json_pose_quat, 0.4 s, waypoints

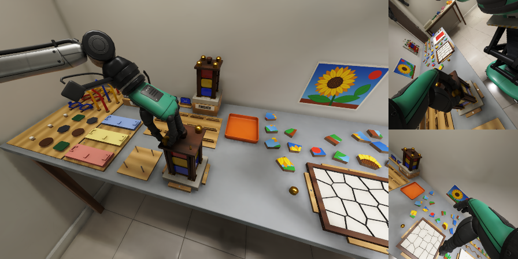R 408 -363 418, 1 0 -100, 100 -1 1, 96, tips 15 -12 123, 21 106 124, 4 106 125, -13 107 122, -28 104 102. L 420 134 179, 1 0 -100, 12 99 0, 13, tips 17 -34 124, 25 -62 126, 6 -60 125, -10 -43 56, -22 -41 51. Base. Head 9 33. Camera 163 14 459, 72 13 -68, 15 -99 -2
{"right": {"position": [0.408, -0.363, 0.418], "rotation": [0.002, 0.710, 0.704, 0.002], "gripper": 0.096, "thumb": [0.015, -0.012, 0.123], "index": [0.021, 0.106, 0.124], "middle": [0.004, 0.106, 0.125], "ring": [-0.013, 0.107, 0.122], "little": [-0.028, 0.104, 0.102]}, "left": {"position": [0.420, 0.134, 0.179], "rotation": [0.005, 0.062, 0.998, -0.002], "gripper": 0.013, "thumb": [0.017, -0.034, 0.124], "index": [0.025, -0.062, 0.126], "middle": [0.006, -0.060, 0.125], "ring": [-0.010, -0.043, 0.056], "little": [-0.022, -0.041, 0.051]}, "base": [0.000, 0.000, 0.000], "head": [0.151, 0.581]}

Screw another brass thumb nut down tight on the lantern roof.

{"right": {"position": [0.408, -0.364, 0.418]}, "left": {"position": [0.420, 0.131, 0.179], "rotation": [0.000, 0.503, 0.864, 0.000], "gripper": 0.000, "thumb": [0.014, -0.051, 0.118], "index": [0.022, -0.051, 0.122], "middle": [0.006, -0.053, 0.122], "ring": [-0.010, -0.043, 0.055], "little": [-0.021, -0.041, 0.052]}}
